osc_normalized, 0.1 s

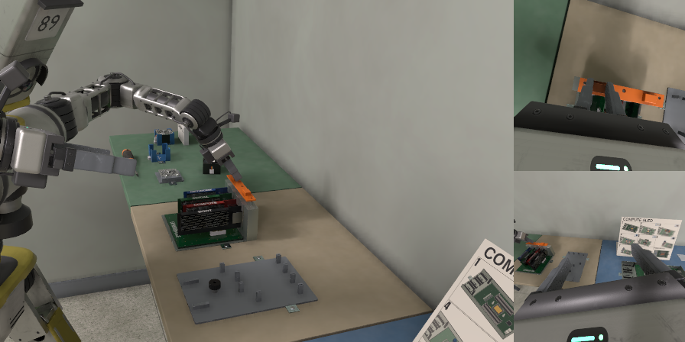R 337 -254 418, 83 48 -29, 54 -81 22, 110. L 452 422 128, 50 21 -84, 38 -92 0, 23. Base. Camera 543 -867 665, -2 93 -38, 100 4 5

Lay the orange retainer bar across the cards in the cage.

[0.000, 0.000, 0.000, 0.000, 0.000, 0.000, -1.00, 0.000, 0.001, -0.023, 0.000, 0.000, 0.000, 1.00, 0.000, 0.000, 0.000]
